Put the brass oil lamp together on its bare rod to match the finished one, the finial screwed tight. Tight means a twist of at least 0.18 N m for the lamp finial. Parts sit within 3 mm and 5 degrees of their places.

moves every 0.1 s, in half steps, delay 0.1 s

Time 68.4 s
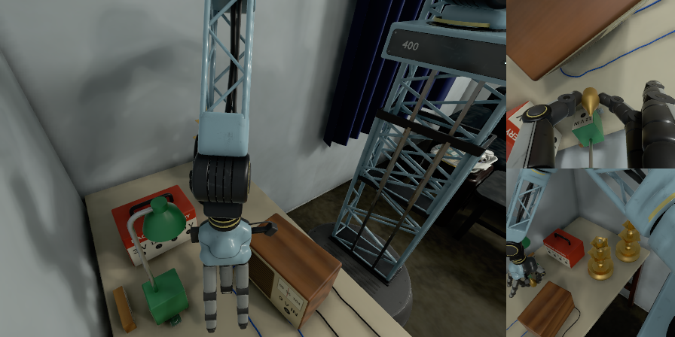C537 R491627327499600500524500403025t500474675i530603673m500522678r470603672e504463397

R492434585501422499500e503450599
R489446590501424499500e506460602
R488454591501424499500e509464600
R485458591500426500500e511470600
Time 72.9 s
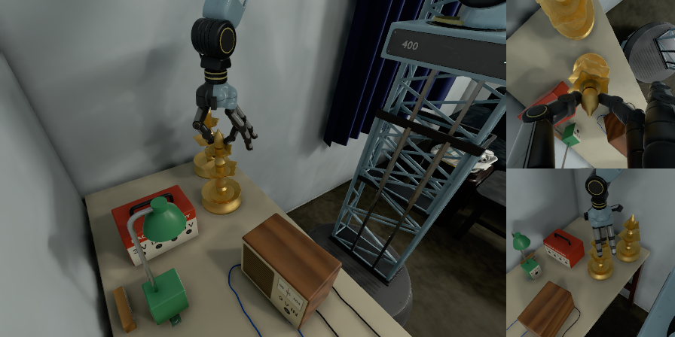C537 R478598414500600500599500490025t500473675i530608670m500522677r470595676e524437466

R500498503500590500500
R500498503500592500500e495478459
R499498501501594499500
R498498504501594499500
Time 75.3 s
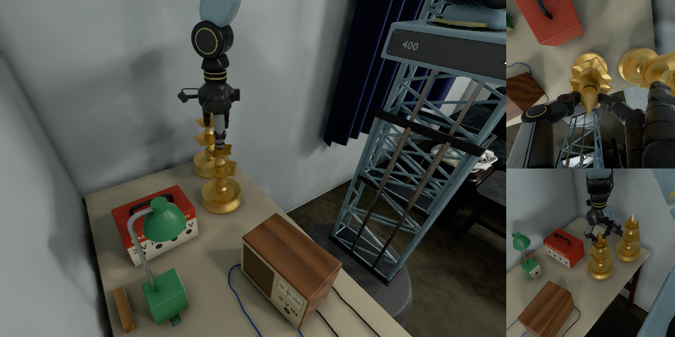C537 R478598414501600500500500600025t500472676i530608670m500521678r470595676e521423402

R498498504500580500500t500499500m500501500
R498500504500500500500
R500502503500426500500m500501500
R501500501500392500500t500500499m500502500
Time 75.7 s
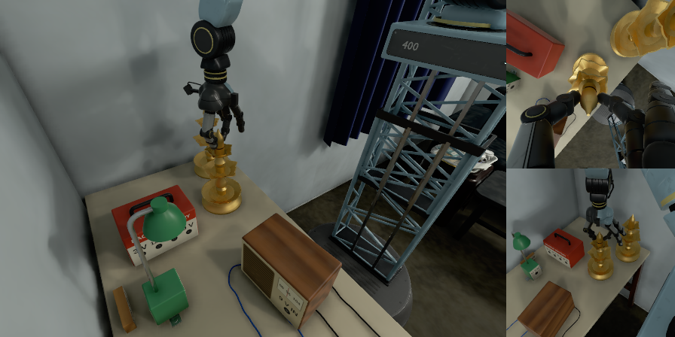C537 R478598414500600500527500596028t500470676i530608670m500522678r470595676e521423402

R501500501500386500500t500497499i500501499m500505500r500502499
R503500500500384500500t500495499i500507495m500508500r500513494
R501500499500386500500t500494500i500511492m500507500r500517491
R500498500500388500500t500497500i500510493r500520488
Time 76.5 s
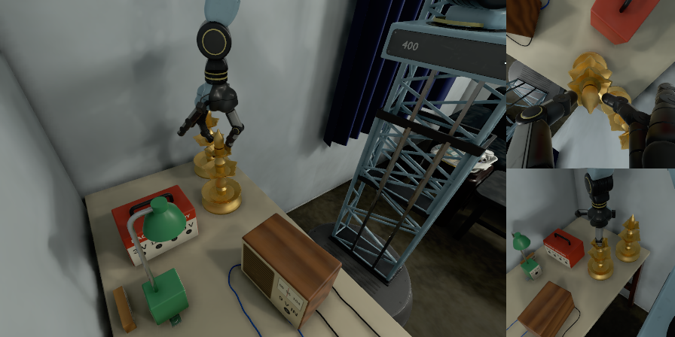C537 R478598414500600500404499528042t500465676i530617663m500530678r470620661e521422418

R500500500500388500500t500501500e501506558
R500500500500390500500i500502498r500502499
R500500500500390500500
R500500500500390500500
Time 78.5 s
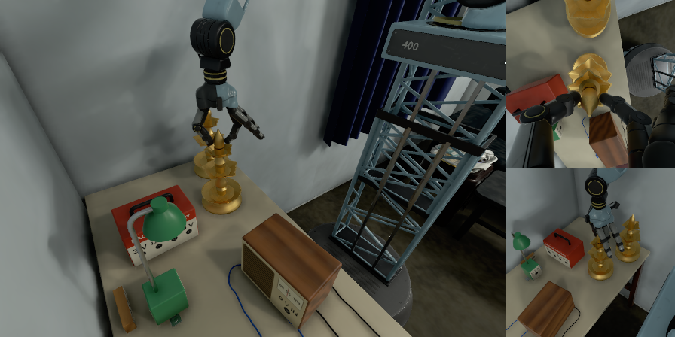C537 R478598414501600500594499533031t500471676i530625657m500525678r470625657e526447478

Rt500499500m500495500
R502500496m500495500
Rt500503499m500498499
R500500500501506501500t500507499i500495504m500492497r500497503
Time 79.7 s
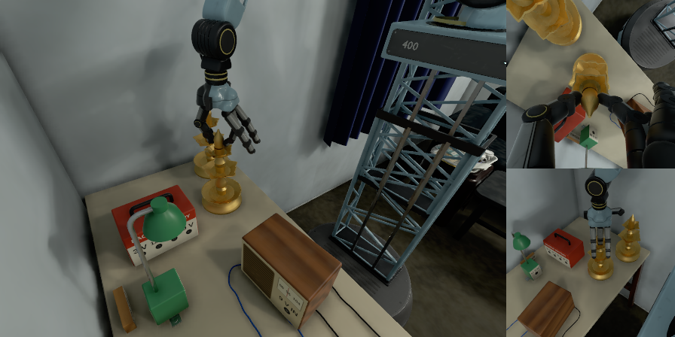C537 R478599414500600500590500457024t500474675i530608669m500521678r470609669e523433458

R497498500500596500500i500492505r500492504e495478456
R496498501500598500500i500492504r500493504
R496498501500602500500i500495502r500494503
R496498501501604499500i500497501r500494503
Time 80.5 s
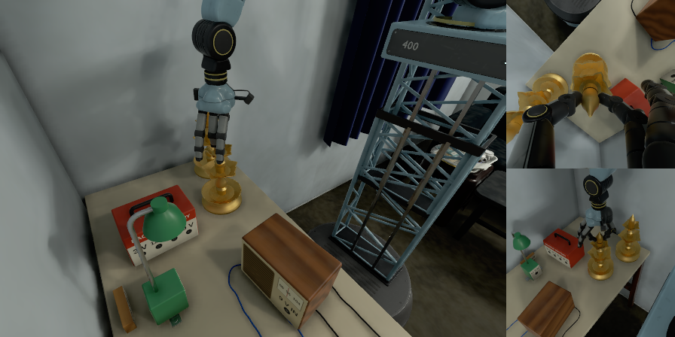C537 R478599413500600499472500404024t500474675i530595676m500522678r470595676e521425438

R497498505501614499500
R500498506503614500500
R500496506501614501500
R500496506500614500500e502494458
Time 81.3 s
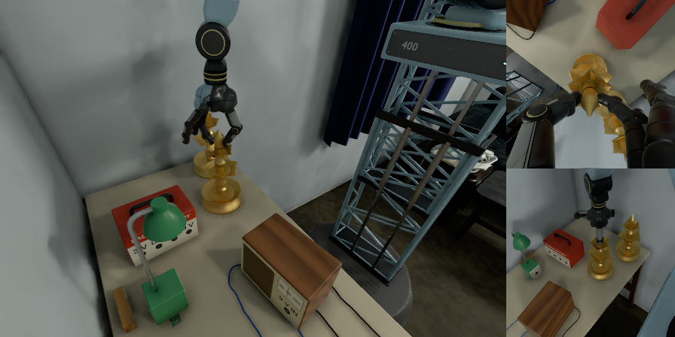C537 R477599413500600500407500537024t500473676i530594676m500521678r470594677e520422416

R505496506500614500500
R505496506500614500500
R505498503500612500500
R505496503500612500500t500506498m500490496e503504452
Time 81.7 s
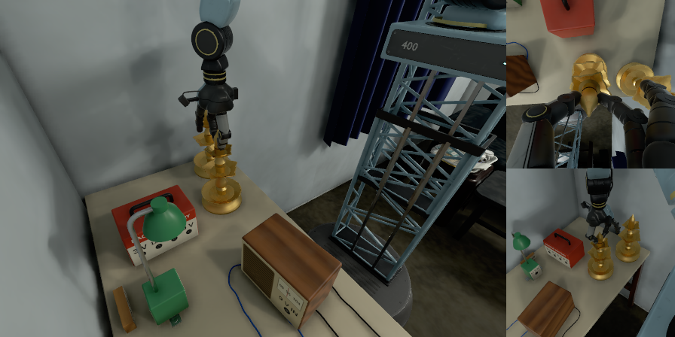C537 R477599414500600500465500594024t500472676i530594676m500520678r470594677e520423406

R504496502500614500500t500502499m500497499
R503498500500594500500t500499500m500501500
R503498500501514499500
R503500500501436499500t500499500m500501500
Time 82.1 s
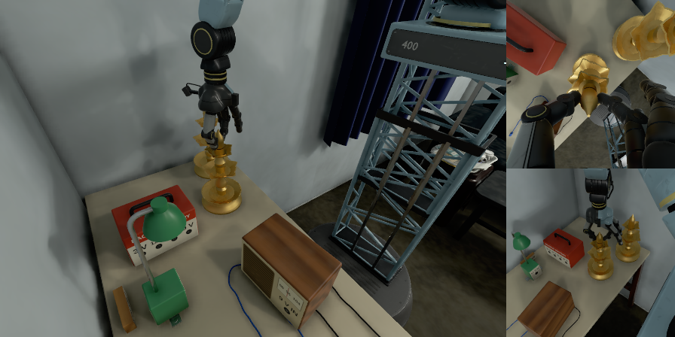C537 R477599414500600500541500591027t500471676i530594676m500521678r470594677e521424396

R501502501500398500500t500499500
R500502500499392499500t500497500i500504498m500504500r500504498
R501500499499392499500t500493500i500513494m500509500r500514493
R500498500500392500500i500520489r500519489
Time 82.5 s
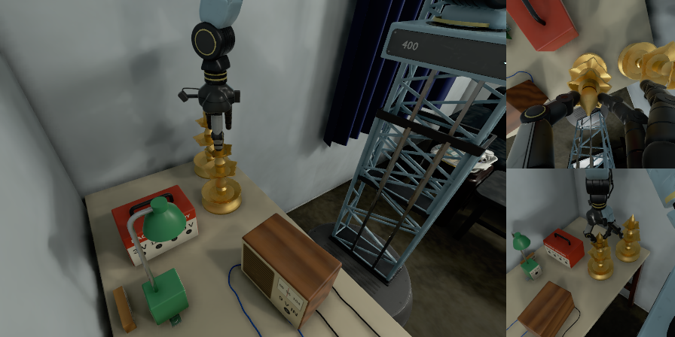C537 R478599414500600500472500596032t500469676i530596675m500524678r470596676e520423405

R500498500500392500500t500497500r500518489
R500500500500394500500t500501500i500515490r500515489e500498554
R500500500499394499500i500511491r500512491
R501500501499394499500t500502500i500510493r500509493
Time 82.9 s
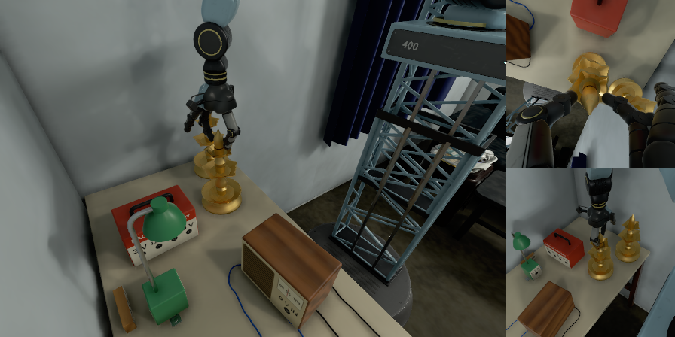C537 R477599414500600500417500556043t500464676i530614665m500531678r470615665e520422413

R500500500500394500500i500506495
R501500499500396500500r500502498
R501500499500396500500
R500500500500394500500
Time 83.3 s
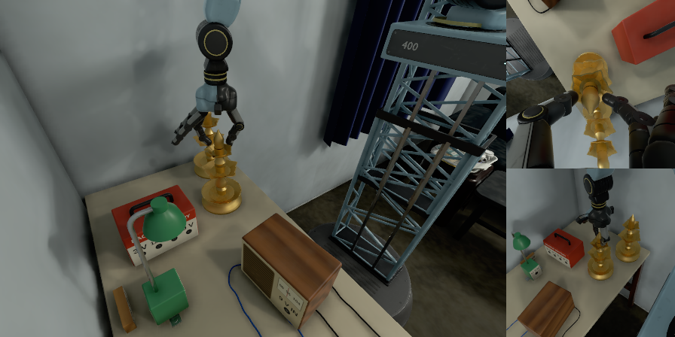C537 R478599414500600500404500471042t500466676i530624657m500531678r470624658e520423425

R500500500500394500500r500503497
R500500500500394500500
R500500500499394499500
R500500500499394499500
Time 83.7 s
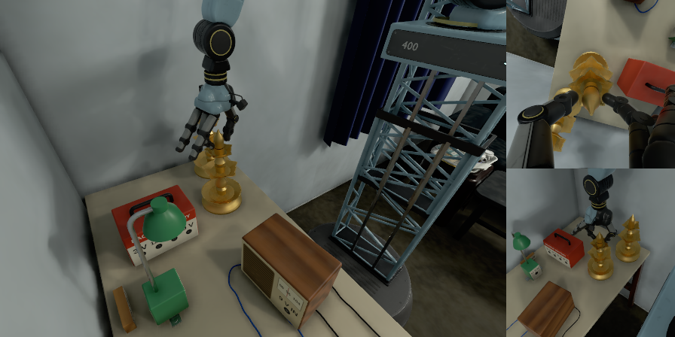C537 R478599414500600500454500411041t500466676i530624657m500531678r470622660e521425436

R500500500500396500500
R500500500500396500500e504518561
R501500499500396500500
R501500501500398500500
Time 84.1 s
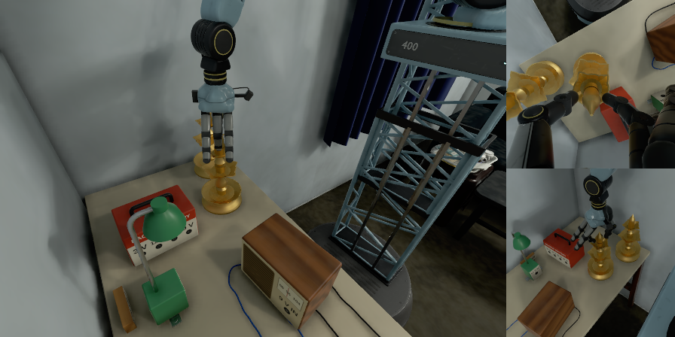C537 R478599414500600500530500404041t500466676i530624657m500531678r470622659e522429449

R500500500499402501500e507524556
R499500499499406501500
R500500500500408500500
R500500500500410500500e506524546
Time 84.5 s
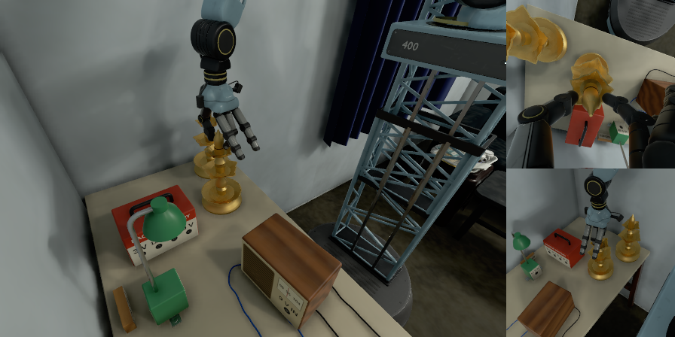C537 R477599414500600500585500448041t500466676i530624657m500531678r470622659e523434460

R501500499500410500500t500504500m500496500r500503497
R501500501500410500500t500506500m500494500
R500500500500410500500e506524537
R500502497500412500500t500506500m500494500r500503497e507534547
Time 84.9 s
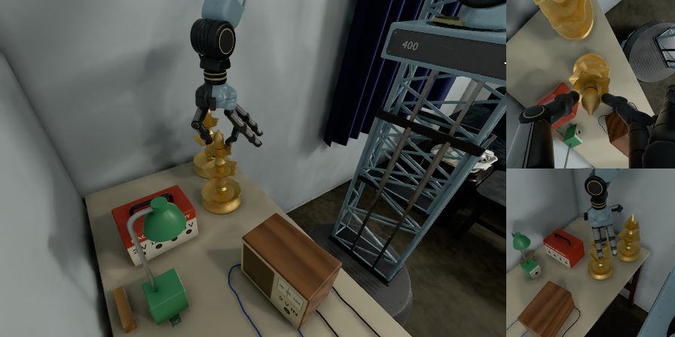C537 R478599414500600500599500512034t500470676i530624657m500527678r470622660e524439468

R501500499500412500500t500506500m500494500e515562580
R501500501499434501500t500506500m500494500e516564575
R500500503499470501500t500502499m500497499
Rt500506498i500497502m500493497r500502498
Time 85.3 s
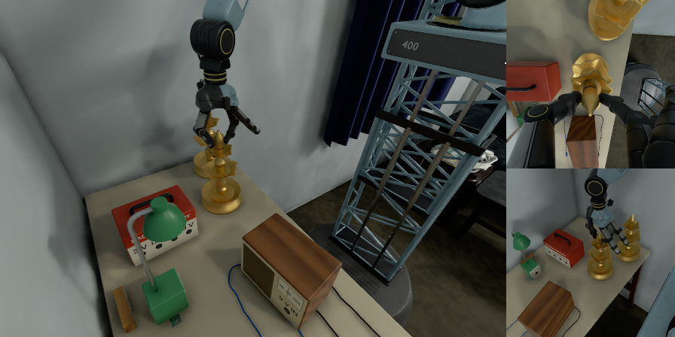C537 R477599414500600500579500562026t500473677i530624657m500523679r470621660e527449480

Rt500509496i500493506m500488495r500498502
Rt500511496i500493506m500485494r500494505
R500500500500524500500i500492506m500484494r500492506e493476474
R500498500500558500500i500492506m500485495r500492506e485442430
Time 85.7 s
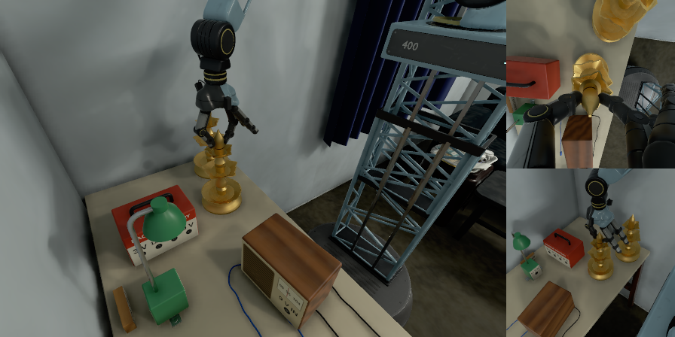C537 R477599414500600500579500561024t500474676i530618662m500522678r470617663e526447478

R497498500500582500500i500492506r500493505
R497496500500590500500i500492505r500494504
R499498501500590500500i500492505r500495503
R499498501500592500500i500492505r500496502
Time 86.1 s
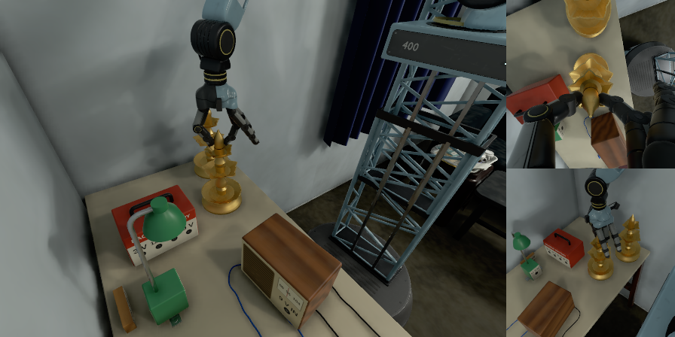C537 R477599414500600500600500507024t500475676i530608669m500522678r470609670e524438466

R497496500500594500500i500492505r500496502
R499498501500594500500i500492504r500495503
R499498501500594500500r500494503
R497498500500594500500e494478454
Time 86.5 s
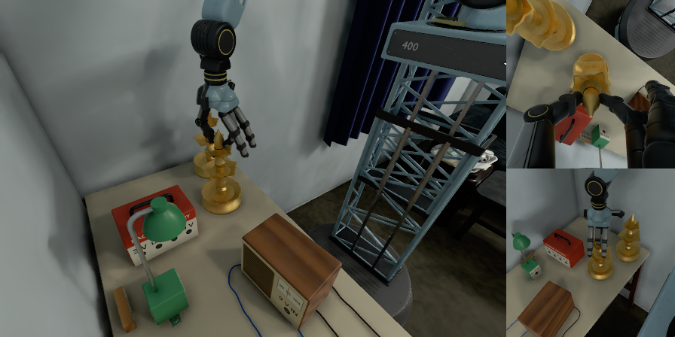C537 R478599414500600500582500443024t500475675i530599675m500523678r470603673e522432457

R497498500500596500500i500497501
R496498501500598500500i500497501r500497501
R496498501501602499500r500496501
R496496501501606499500
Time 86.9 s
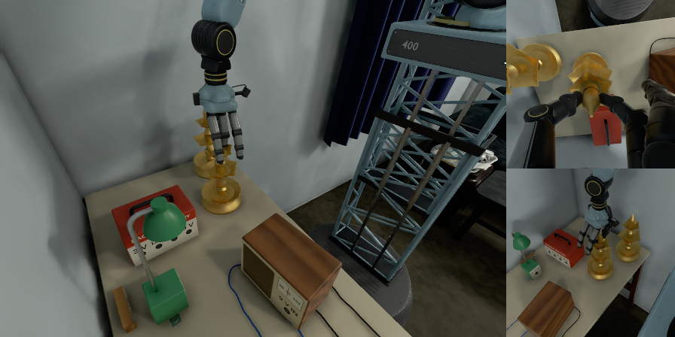C537 R478599414500600499534499406024t500476675i530596676m500523678r470599675e522429449

R496496501501608501500e497480443
R496496501501608501500
R497496503500608500500
R496498504500608500500
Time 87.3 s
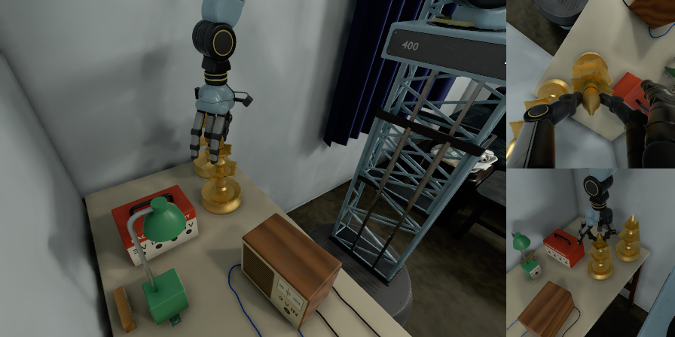C537 R478599414500600500449500414024t500475675i530595676m500523678r470595676e521425435

R496496504501608499500
R496496504501608499500
R496496504501608501500
R497496505501608501500
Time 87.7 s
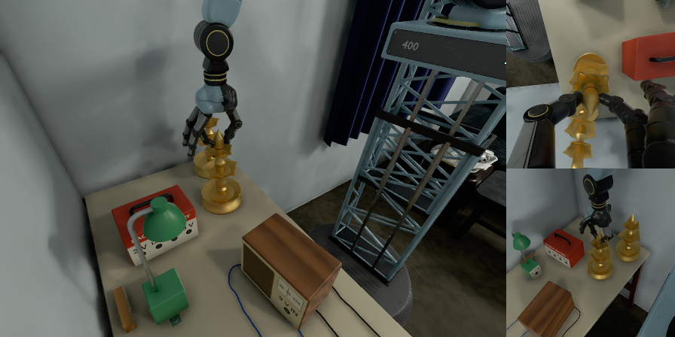C537 R478599414501600500406500466024t500475676i530595676m500522678r470595676e520424426

R498496504500608500500
R498496504500608500500
R498496504500608500500
R500496506500608500500
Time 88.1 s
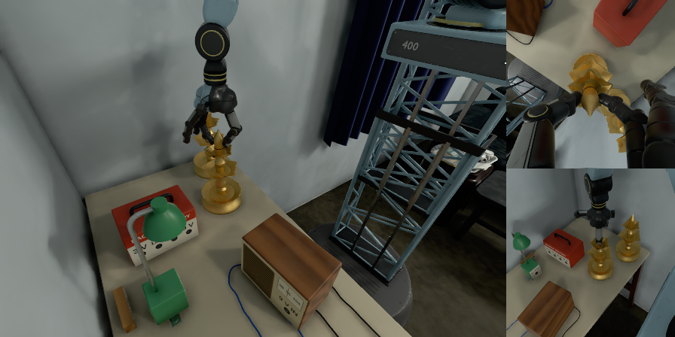C537 R477599414500600500414500551024t500474676i530595676m500521678r470595676e520423414

R500496506500608500500
R500496506501608499500
R500496503501608499500
R500496503501608501500t500509498m500490497r500499501e503504452
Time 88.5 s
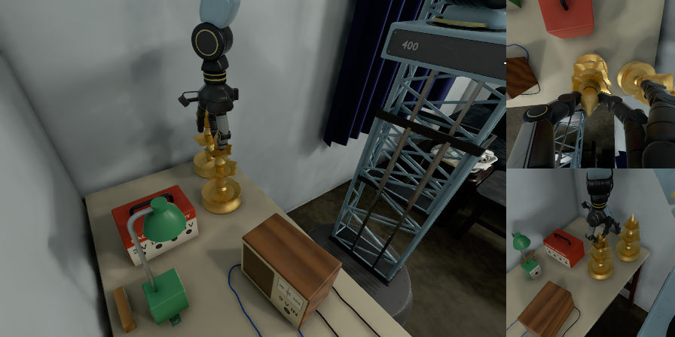C537 R477599414501600500476501597024t500473676i530595676m500521678r470595676e520423403

R500496503501608501500t500503499m500497499r500500501
R500496503501592501500t500499500m500501500r500500499
R499498501500516500500r500500499
R500500500500436500500t500499500
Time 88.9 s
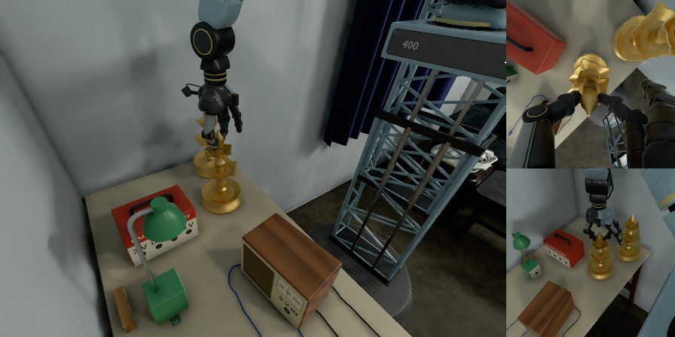C537 R477599414500600500543500590027t500472676i530595676m500522678r470595676e521424397

R501502501500394500500m500500499r500501500
R501502501501386499500t500497500i500502499m500503500r500502499
R501500499501384499500t500494499i500511494m500508500r500510496
R501498499500386500500t500493499i500520489m500508500r500519490
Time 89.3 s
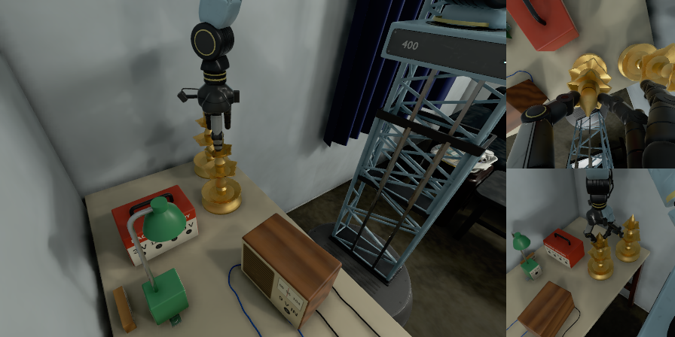C537 R477599414500600501470499595031t500469677i530595676m500524678r470596675e520423406

R500498500499388499500t500496499r500517490
R500500500499388499500t500500499i500514491r500516489
R500500500499388499500t500502500i500512491r500512491e500502559
R500500500500388500500i500510492r500510493
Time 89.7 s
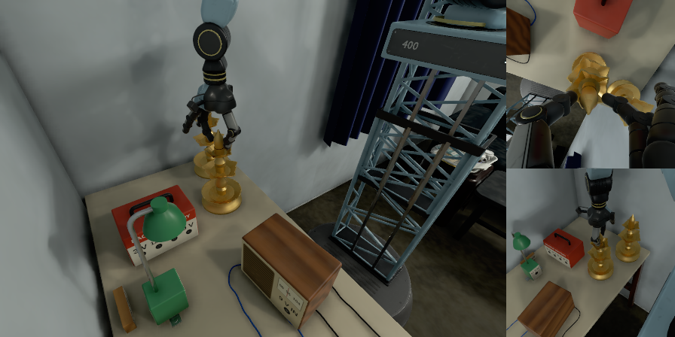C537 R477599414500600500409500541042t500465675i530615664m500531678r470617663e520423417

R500500500500388500500
R501500499500388500500r500502498
R500500500499388499500
R501500501499388499500i500501499r500502498
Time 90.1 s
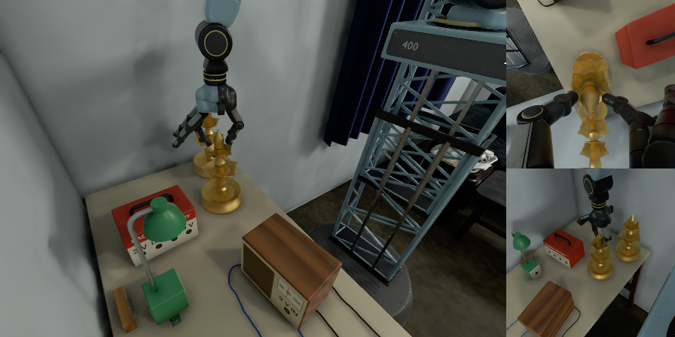C537 R477599414500600500409500460041t500466676i530624658m500531678r470623659e520424427

R501500501500388500500r500504497e502512565
R501500499500388500500
R500500500500392500500r500502498
R500500500500394500500
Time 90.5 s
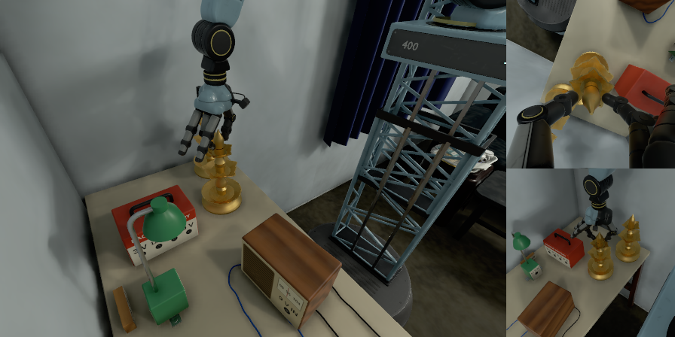C537 R477599414500600500459500409041t500466676i530624657m500531678r470624658e521425437

R500500500500396500500
R500500500500396500500
R500500500500400500500
R500500500500404500500
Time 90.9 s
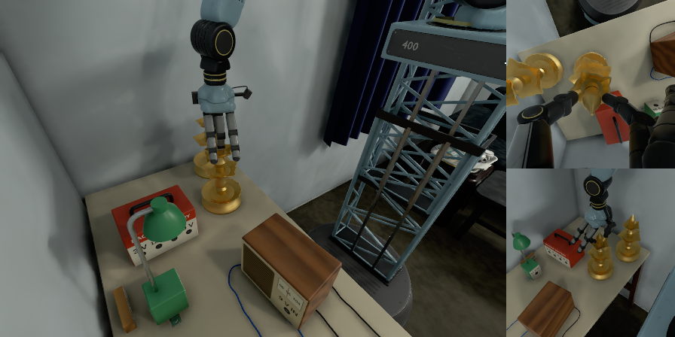C537 R477599414500600501544501410041t500466676i530624657m500531678r470625657e522430451

R501500499499408499500e505526557
R501500499499410499500
R499500501499410501500t500501500m500499500
R500502500499410501500t500504500m500496500e506526543
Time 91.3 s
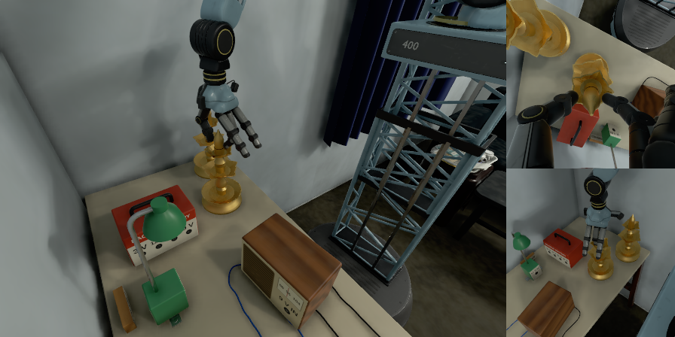C537 R477599414501600500587500451041t500466676i530624657m500531678r470625657e523434460

R501500499500410500500t500505500m500495500
R501500499500410500500m500495500e510536553
R500500500500408500500t500505500m500495500e517566584
R501502501500412500500t500505500m500495500e522590606
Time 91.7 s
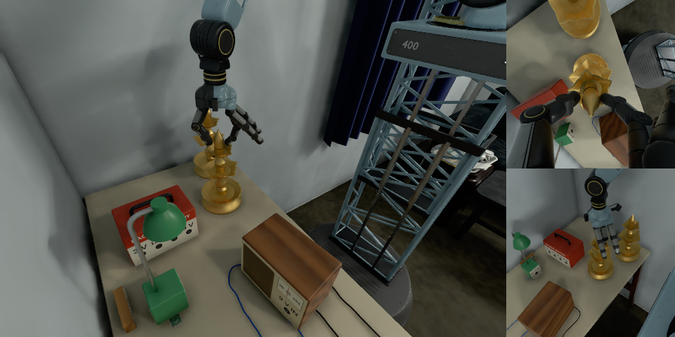C537 R477599414501600500597499524032t500471676i530624657m500526678r470625657e525444474

R499500501499442501500m500495500e517568573
R499500499499478501500t500499500m500495500
Rt500503499i500499501m500496499r500499501
Rt500506498i500495505m500490496r500494505
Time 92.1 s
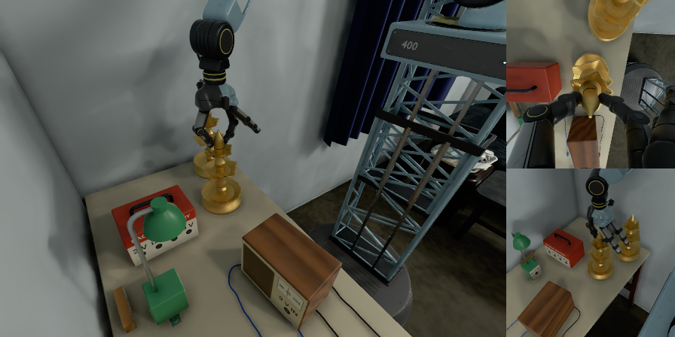C537 R477599414500600500583500556027t500473676i530624657m500523679r470625657e527453484

R500500500500506500500t500510497i500493506m500485494r500493506
R500500500500536500500t500508498i500493506m500487496r500493506e490458458
R499500499500570500500t500508498i500492506r500492506e479418411
R497498497500590500500i500492506m500488496r500492506e479416398
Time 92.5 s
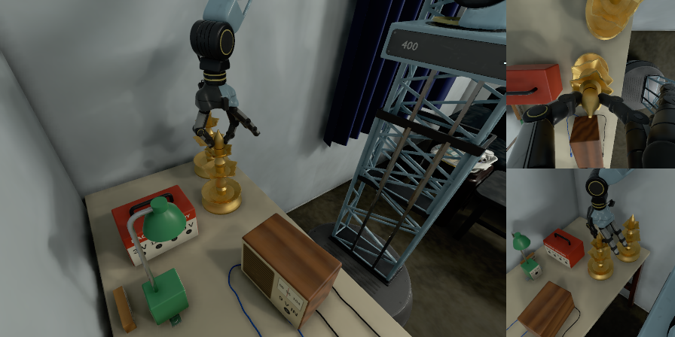C537 R477599414500600500588500547024t500474675i530618662m500522678r470619662e527450481

R496496498500592500500t500509497i500492506m500485495r500492506
R497498500500592500500i500492505r500492505
R497498500500592500500i500492505r500492505
R497498497500592500500t500507498i500493504e495476459
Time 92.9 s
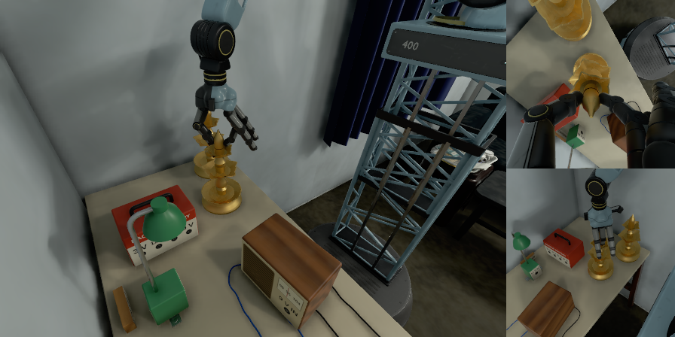C537 R477599414500600500599500484024t500476675i530610669m500523678r470610669e523437464

R496498498500592500500i500493504r500494504
R496498498500594500500
R496498498500596500500i500495502r500496502e494478452
R494496500500598500500r500500499
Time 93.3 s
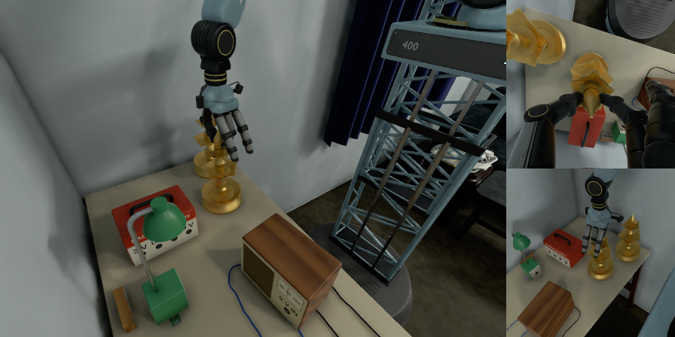C537 R478599414500600500560500420024t500476675i530601674m500523678r470602674e522431453

R494498500500602500500i500497501r500501499
R494498500501606499500i500496502r500498501
R494498500503608500500r500495502
R493498501501610501500r500496502e496484442
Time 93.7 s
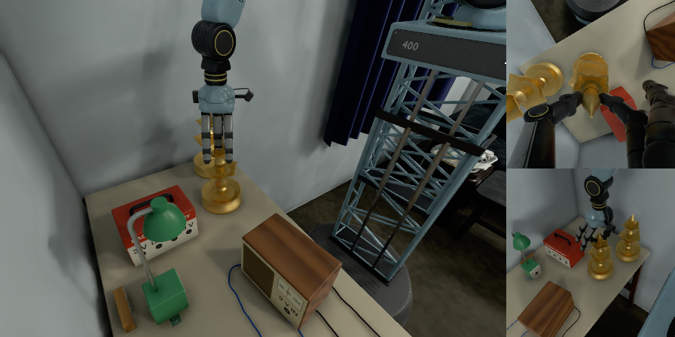C537 R478599414501600500489500401024t500475676i530596676m500523678r470600674e521427440

R494498503500612500500
R496498504500614500500t500509497r500498501
R496498504500614500500
R497498503500614500500
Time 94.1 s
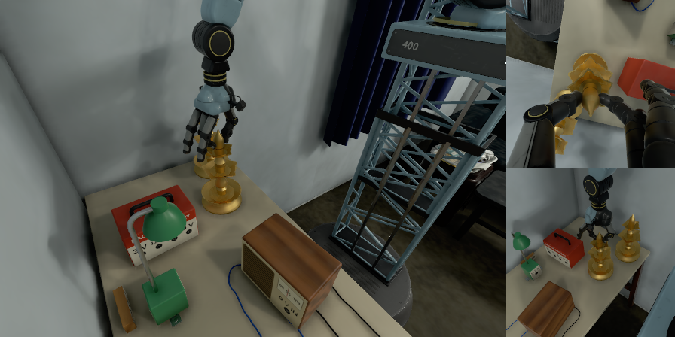C537 R477599414500600500420500440024t500475676i530595677m500522678r470596676e520424429

R496496504500616500500
R496496504503616500500
R497498503503614500500
R498498504501614501500
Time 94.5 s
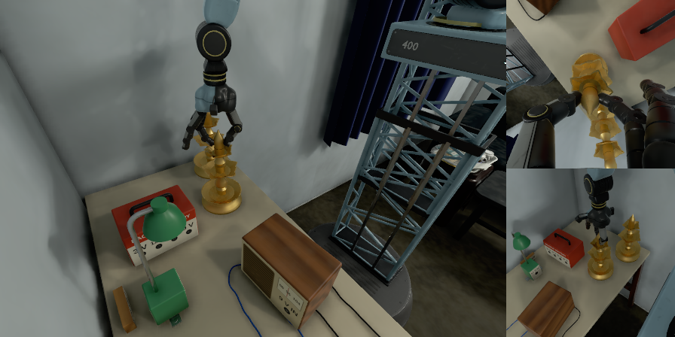C537 R477599414500600500402500520024t500474676i530595677m500521678r470595676e520423417

R498496504499614501500
R498496504500614500500m500487495r500499500
R497498503500614500500
R497498503501614501500e503502452
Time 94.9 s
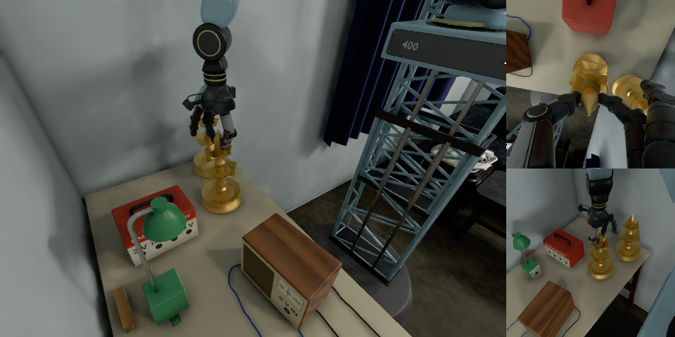C537 R477599414500600500449501586024t500473676i530595677m500521678r470594677e520423408

R497496503501614501500t500509497m500490496
R497496503500614500500t500504499m500496499
R497496503500610500500t500499500m500501500
R497498503500542500500
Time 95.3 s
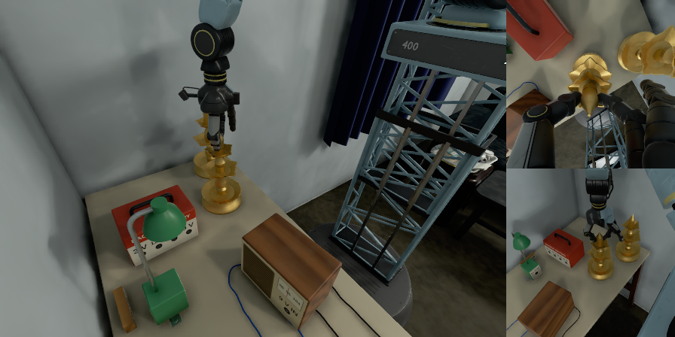C537 R477599414500600499529500596025t500473676i530595677m500522678r470594676e520424397

R499500501500458500500t500499500
R500502500500406500500t500499500m500500499
R500502500500394500500t500498500m500502500
R501500499500394500500t500494499i500507497m500507500r500507497
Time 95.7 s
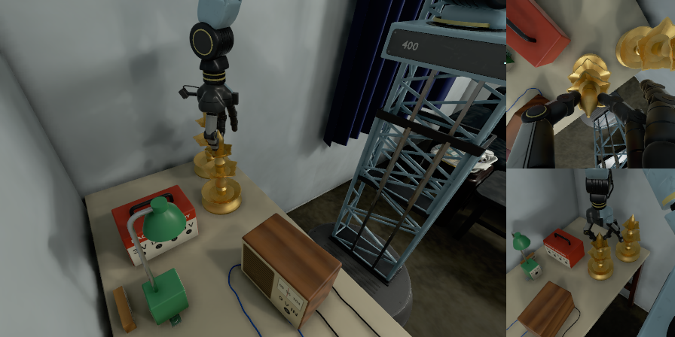C537 R477599414500600500499500600028t500470676i530595677m500522678r470594676e520424403

R503500500500394500500t500493499i500517491m500508500r500516491
R501500501500394500500t500495499i500519489r500517491
R500500500500396500500t500499500i500516490r500516490
R499498499500396500500t500502500i500513491r500514490
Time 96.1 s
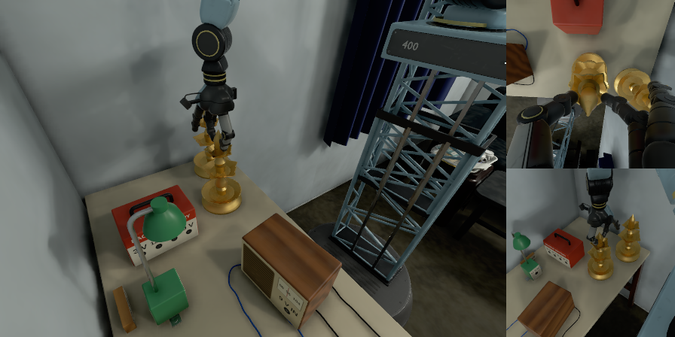C537 R477599414500600500435500576041t500465676i530608670m500529678r470607670e520423410

R500498500500396500500i500511491r500512490e500500554
R501500501500396500500i500506495r500509493
R501500501499396499500i500505496r500505496
R501500499499396499500i500504496r500502498
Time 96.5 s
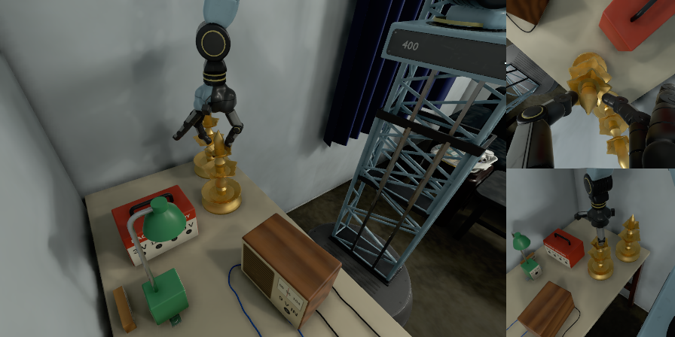C537 R477599414500600500400500499041t500467676i530621660m500531678r470624658e520423423

R500500500500396500500
R500500500500396500500i500503497r500503497
R500500500500398500500i500505496r500505496
R500500500500398500500
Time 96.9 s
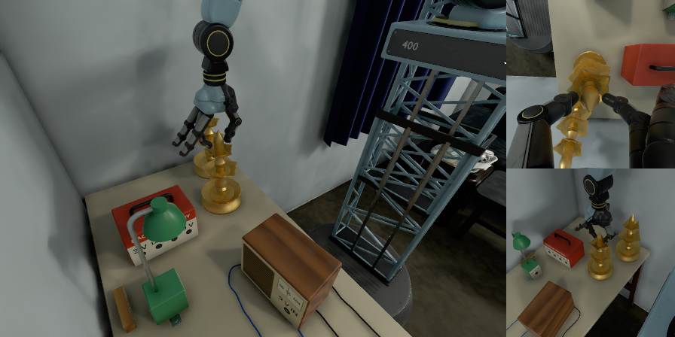C537 R477599414500600500429500429040t500467676i530621660m500531678r470621661e520425433

R501500499500396500500i500503497
R501500499500396500500r500501499
R500500500500396500500e505520565
R500500500500398500500
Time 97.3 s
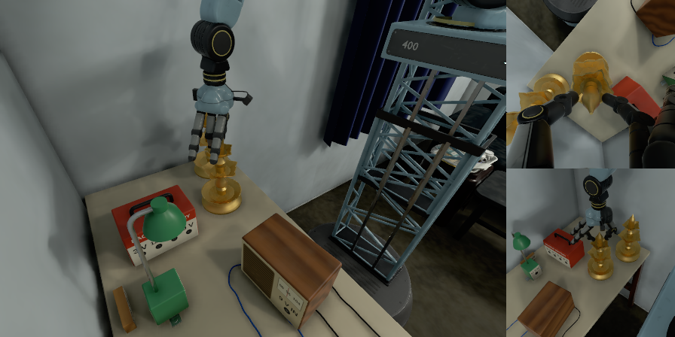C537 R477599414500600500489500401040t500467676i530625657m500531678r470625657e521427441

R500500500500400500500
R500500500500402500500t500504500m500496500
R500500500500404500500
R500502500500406500500t500504500m500495500e506528554
